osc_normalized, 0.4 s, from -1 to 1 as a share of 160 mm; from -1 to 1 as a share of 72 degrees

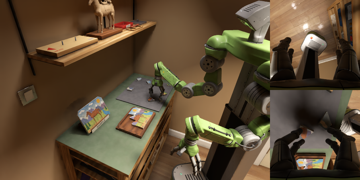R 319 -511 881, 4 5 -100, -83 56 -1, 67, tips 18 -41 147, 18 41 147, -18 40 147, -18 -40 147. L 357 180 908, 0 0 -100, 49 -87 0, 126, tips 18 74 147, 18 -74 147, -18 -74 147, -18 74 147. Base. Camera 714 683 1680, -14 -84 -52, -99 16 1

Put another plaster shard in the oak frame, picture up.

[-0.407, -0.399, -0.036, 0.000, 0.005, -0.308, -0.06, 0.000, 0.000, 0.000, 0.000, 0.000, 0.000, 0.000, 0.000, 0.000, 0.000, 0.000, 0.000, -0.002, -0.002, 0.001, 0.000, 0.000, 0.000, -1.00, 0.000, 0.000, 0.000, 0.000, 0.000, 0.000, 0.000, 0.000, 0.000, 0.000, 0.000, 0.000, 0.000, 0.000, 0.000]
